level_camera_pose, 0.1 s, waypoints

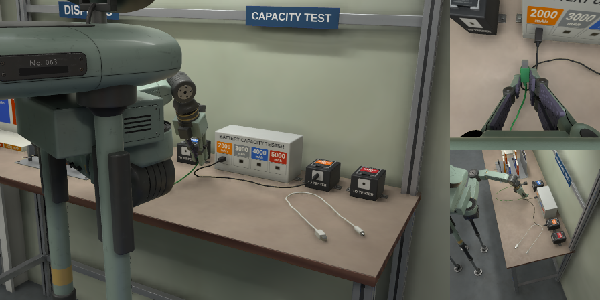R -70 447 1456, 18 91 36, 91 -1 -42, 15. Base. Camera 1375, 1 28 96, 100 -2 0
R482612614518591536591499458015 B500500500

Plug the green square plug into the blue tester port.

R500611608528581552590498456000
